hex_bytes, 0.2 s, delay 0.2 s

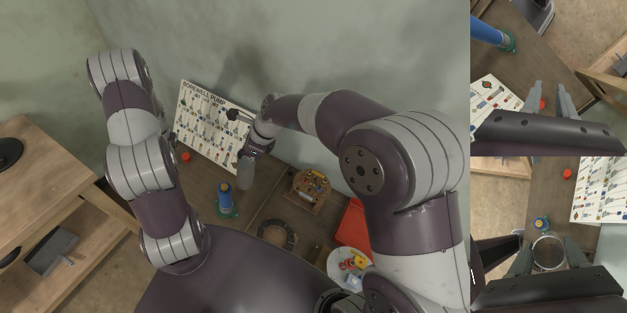R 29 543 365, -29 95 10, 28 -1 96, 58. L -248 684 439, 1 99 -16, -100 1 -2, 29. Base. Head 24 56. Camera 931, 0 83 56, 100 0 0

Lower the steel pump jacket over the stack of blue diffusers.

82E79D8088088047DF765800800800800800800AFA800800800800800
